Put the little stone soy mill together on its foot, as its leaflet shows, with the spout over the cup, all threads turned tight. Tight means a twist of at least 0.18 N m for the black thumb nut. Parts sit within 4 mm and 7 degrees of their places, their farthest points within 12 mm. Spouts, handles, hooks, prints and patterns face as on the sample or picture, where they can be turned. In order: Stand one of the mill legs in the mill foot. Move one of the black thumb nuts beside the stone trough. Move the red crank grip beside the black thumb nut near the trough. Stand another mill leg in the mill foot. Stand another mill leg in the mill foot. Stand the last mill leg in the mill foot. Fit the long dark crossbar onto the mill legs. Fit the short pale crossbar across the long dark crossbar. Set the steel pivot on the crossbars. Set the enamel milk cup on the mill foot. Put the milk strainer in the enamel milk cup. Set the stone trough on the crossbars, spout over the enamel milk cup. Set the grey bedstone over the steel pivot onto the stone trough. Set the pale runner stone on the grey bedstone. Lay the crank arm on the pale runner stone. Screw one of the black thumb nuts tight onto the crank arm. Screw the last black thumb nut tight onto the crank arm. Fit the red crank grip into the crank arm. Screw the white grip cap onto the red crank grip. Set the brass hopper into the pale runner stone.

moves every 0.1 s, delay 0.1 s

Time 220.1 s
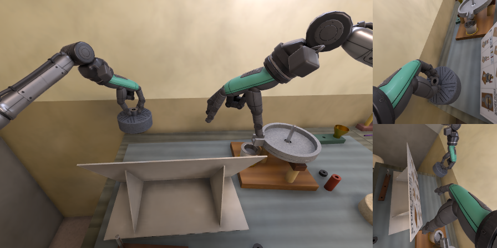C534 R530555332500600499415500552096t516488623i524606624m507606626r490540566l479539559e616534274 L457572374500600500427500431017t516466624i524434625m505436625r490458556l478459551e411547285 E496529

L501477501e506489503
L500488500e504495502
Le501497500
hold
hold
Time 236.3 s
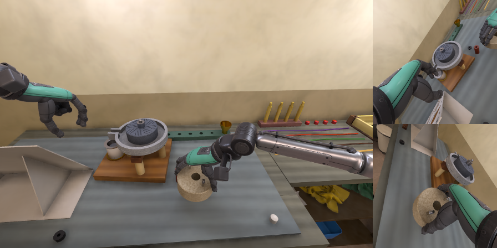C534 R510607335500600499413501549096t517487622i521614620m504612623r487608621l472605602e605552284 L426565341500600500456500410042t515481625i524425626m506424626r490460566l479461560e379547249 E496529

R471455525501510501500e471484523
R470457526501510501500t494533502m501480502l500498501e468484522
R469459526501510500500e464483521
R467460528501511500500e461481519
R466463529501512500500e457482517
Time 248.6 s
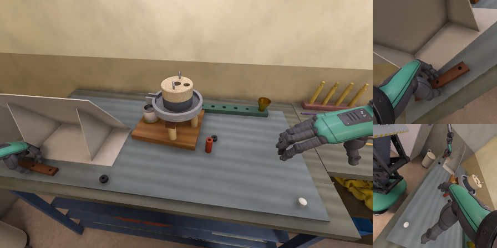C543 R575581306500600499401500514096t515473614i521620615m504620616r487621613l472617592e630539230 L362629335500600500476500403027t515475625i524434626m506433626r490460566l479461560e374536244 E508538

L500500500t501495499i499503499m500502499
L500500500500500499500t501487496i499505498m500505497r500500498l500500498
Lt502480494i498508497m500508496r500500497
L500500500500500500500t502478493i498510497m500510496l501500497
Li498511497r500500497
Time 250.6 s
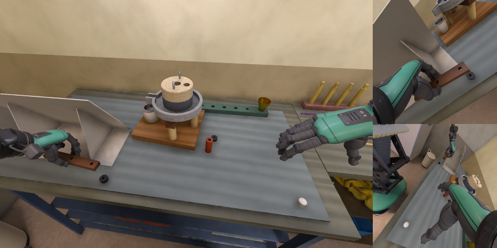C543 R575581306500600499401500514096t515473614i521620615m504620616r487621613l472617592e630539230 L412609327500600500476500403023t515473624i524435626m506435625r490458556l478458551e375524233 E508538

L546489497500499499500
L538489498500496499500
L532490499499491499500
L534488501499486500500
L538486502499483500500
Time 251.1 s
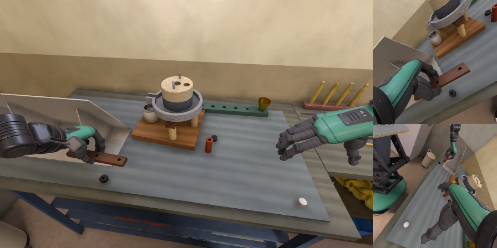C543 R575581306500600499401500514096t515473614i521620615m504620616r487621613l472617592e630539229 L433603326501600499485500401023t514473624i524436626m506435625r490458556l478458551e374529240 E508538

L540482503500481500500
L539480504500480500500
L537478506500480500500
L535476508500480500500e527524556
L533474510500480500500e535518557
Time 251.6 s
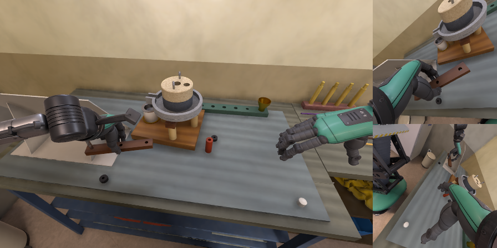C543 R575581306500600499401500514096t515473614i521620615m504620616r487621613l472617592e630539229 L454593329501600500519500402023t514473624i524436626m506435625r490458556l478458551e380542262 E508538

L532472511499480500500t503480494r500499500
L530470513499480500500
L528469514500480501500e544496546
L526469515500480501500e540472540
L524469518499481500500e537450532
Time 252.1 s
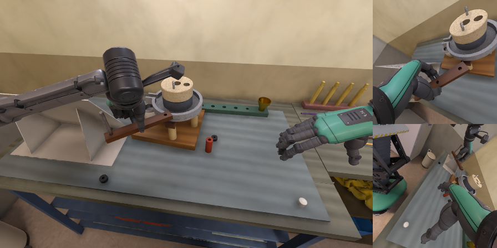C543 R575580306500600499401500514096t515473614i521620615m504620616r487621613l472617592e630539229 L468579334501600500550499413023t515473624i524435626m506435625r490457556l478458551e399547289 E508538

L522468521500481500500e537442524
L521469523500480500500e539448518
L520472526500480500500e540455513
Re500501500 L519475530500480500500e542464510
L518480534501481500500e546471508
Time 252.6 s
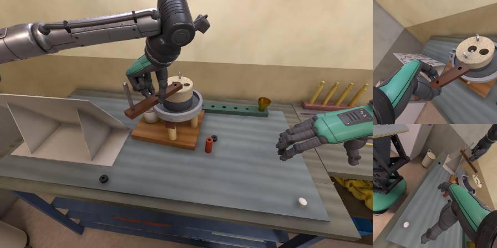C543 R575581306500600499401500514096t515473614i521620615m504620616r487621613l472617592e630539229 L481563348500600499580500440023t515473624i524435626m506435625r490457556l478458551e419522302 E508538

L516487536500481500500e547479506
L513495538501481500500e549484504
L510502538501482500500e549492502
L507508534501486500500e545499501
L505510528501490500500
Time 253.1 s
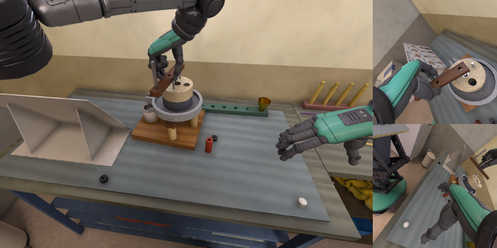C543 R575581306500600499401500514096t515473614i521620615m504620616r487621613l472617592e630539229 L488559367500600499595500470023t515473624i524435626m506435625r490457556l478458551e445511305 E508538

L503510520
L501510513
L499505507
hold
hold
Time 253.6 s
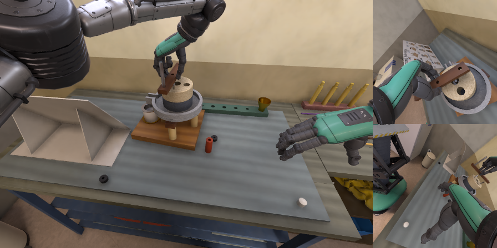C543 R575581306500600499401500514096t515473614i521620615m504620616r487621613l472617592e630539229 L489563375500600500597500476023t515473624i524435626m506435625r490457556l478458551e457515305 E508538

L500500499
hold
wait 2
L501504500500499501500
L501508500
L501509500
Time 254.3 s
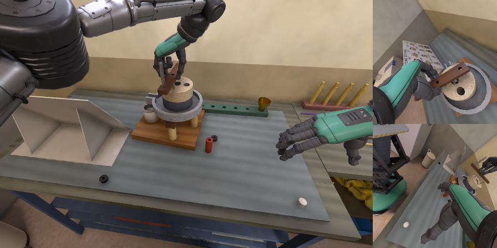C543 R575581306500600499401500514096t515473614i521620615m504620616r487621613l472617592e630539229 L490564375499600500597501476023t515473624i524435626m506435625r490457556l478458551e457516305 E508538

L500506500
L500505500
L500505500
L500507500
L500508499
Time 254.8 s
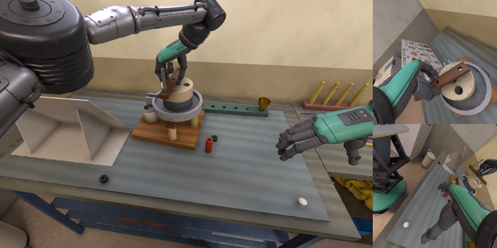C543 R575581306500600499401500514096t515473614i521620615m504620616r487621613l472617592e630539229 L490568375499600500597501477023t515473624i524435626m506435625r490457556l478458551e458518306 E508538

L500509500
L500509500
L500510500
L500506500
L500503500
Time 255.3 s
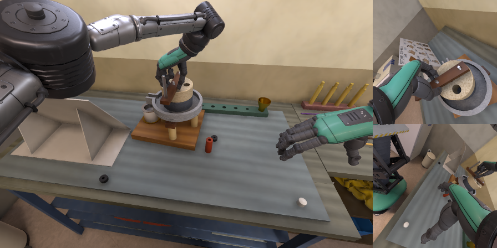C543 R575581306500600499401500514096t515473614i521620615m504620616r487621613l472617592e630539229 L490573375499600500597501477023t515473624i524435626m506435625r490457556l478458551e457520306 E508538

hold
hold
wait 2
Lt501490497i499506498m499505498
L500500500t500501500i500501500m500501500
Li500499500m500499500
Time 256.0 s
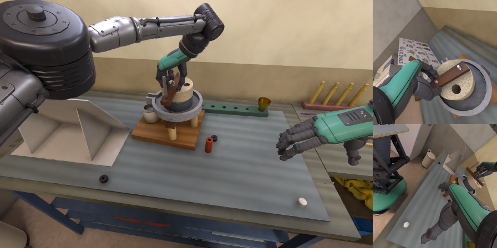C543 R575581306500600499401500514096t515473614i521620615m504620616r487621613l472617592e630539229 L490573375499600500597501477023t515473624i524435626m506435625r490457556l478458551e457520306 E508538

L501498500t500501500i500498500m500498500
L500492500t500501500i500498500m500497500
L497484500t500502500i500497500m500497500
L488474498500501500500t500508500i500491500m500492500r500502503l500501503
L479468496500502500500t500502500i500497500m500498500r500503504e476478496
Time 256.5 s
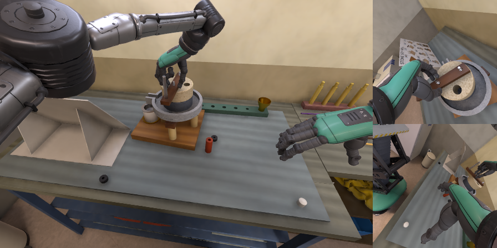C543 R575581306500600499401500514096t515473614i521620615m504620616r487621613l472617592e629539229 L490570375499600500597501477029t515476624i524432626m506432626r490457556l478458551e457519306 E508538

L465474490500502500500t500503500i500496500m500497500r500502507l501502506e459473493
L455487481500502500500l501501504e447474491
L455501470500502500500r500501503l500500503e438482486
L460511462499502499500r500500502l500500502e441491485
L467520458499502500500r500500502e448500485
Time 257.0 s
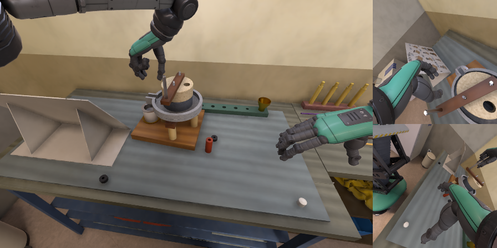C543 R575581306500600499401500514096t515473614i521620615m504620616r487621613l472617592e630539229 L472561367499600501596502473038t515480624i524426626m506427626r490460563l478460557e435507302 E508538

L473525458499502500500r500500502e455503484
L477531458499502500500r500500502l501500501
L478533459499502500500
L478537461499502500500
L478539463499502500500l500501501
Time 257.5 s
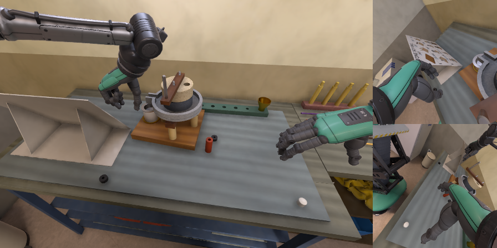C543 R575580306500600499401500514096t515473614i521620615m504620616r487621613l472617592e629539229 L457574345499600501595501469039t515480624i524426626m506427626r490460566l479460559e411510294 E508538

L478540466499502500500
L477541469499502500500
L475543473499502500500
L473545476500502500500
L472546481500502500500
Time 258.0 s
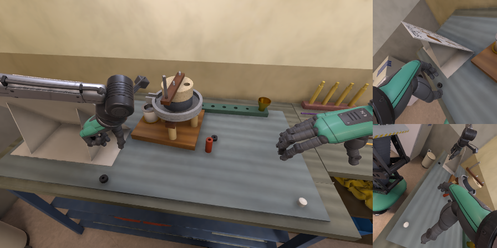C543 R575580306500600499401500514096t515473614i521620615m504620616r487621613l472617592e630539229 L447593329500600500594501466039t515480624i524426626m506427626r490460566l478461560e397520286 E508538

L472545485500502500500e480531481
L476541490500502500500e483533482
L482536493e488527486
L489526496500501500500e495517493
L494517498e497510496
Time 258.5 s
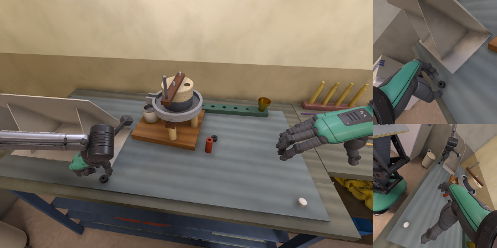C543 R575581306500600499401500514096t515473614i521620615m504620616r487621613l472617592e630539229 L433618321500600500593500462039t515480624i524426626m506427626r490460566l478461560e387535277 E508538

L498508500e498505498
hold
hold
hold
hold
L500505500
